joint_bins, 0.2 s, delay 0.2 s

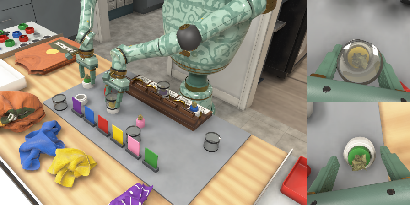R joints 77 59 -112 96 -125 61 -150, 422 -358 902, 10 0 -99, -2 -100 0, 70. L joints 71 -19 -111 48 84 -73 101, 470 -128 904, 32 0 -95, -1 -100 0, 55. Torso joints 453. Base. Camera 1089 627 1646, -61 -51 -61, -65 76 2

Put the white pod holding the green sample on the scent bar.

124 125 128 124 128 124 129 162 148 139 129 160 141 115 146 104 129 128 128 128
